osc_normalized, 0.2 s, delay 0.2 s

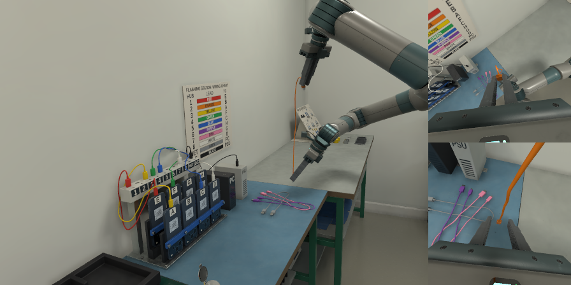R 641 -124 77, 57 6 -82, 8 -100 -1, 46. L 592 -106 515, 36 -21 -91, -50 -87 0, 16. Base. Camera 248 1283 566, 49 -84 -21, -87 -49 -5

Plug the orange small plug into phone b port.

[0.002, 0.000, -0.002, 0.000, 0.000, 0.000, 0.28, 0.000, 0.000, 0.000, 0.000, 0.000, 0.000, 1.00, 0.000, 0.000, 0.000]
